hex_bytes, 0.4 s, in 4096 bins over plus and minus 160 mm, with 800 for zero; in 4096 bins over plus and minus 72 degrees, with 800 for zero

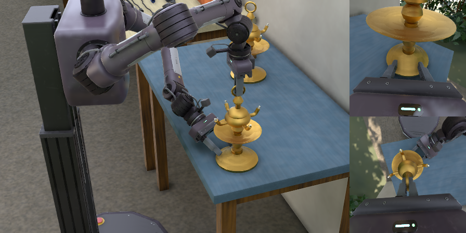R 162 850 1445, 0 100 0, -20 0 98, 6. L 121 1092 1480, 66 49 -57, -66 1 -75, 56. Base. Camera 1910, -2 54 84, 100 4 0

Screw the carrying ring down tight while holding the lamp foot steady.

7FF7FC8018017FF96E9578008008008008008007D4800800800
